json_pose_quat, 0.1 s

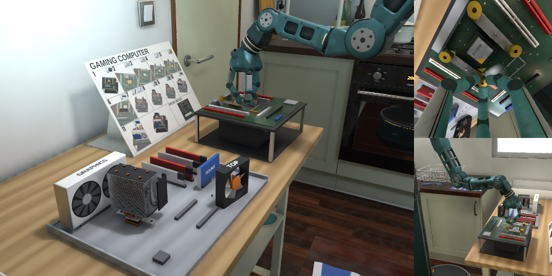R 462 -305 140, -1 1 -100, -92 39 1, 11, tips 0 -15 152, 12 7 151, -11 6 151. Base. Camera 583 758 488, -1 -91 -41, -100 1 0
{"arm": {"position": [0.462, -0.305, 0.140], "rotation": [0.000, 0.553, -0.833, -0.006], "gripper": 0.011, "thumb": [0.000, -0.015, 0.152], "index": [0.012, 0.007, 0.151], "middle": [-0.011, 0.006, 0.151]}, "base": [0.000, 0.000, 0.000]}

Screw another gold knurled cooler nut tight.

{"arm": {"position": [0.463, -0.305, 0.142], "rotation": [-0.001, 0.557, -0.831, 0.000], "gripper": 0.000, "thumb": [0.000, -0.011, 0.150], "index": [0.008, 0.004, 0.149], "middle": [-0.007, 0.003, 0.149]}}
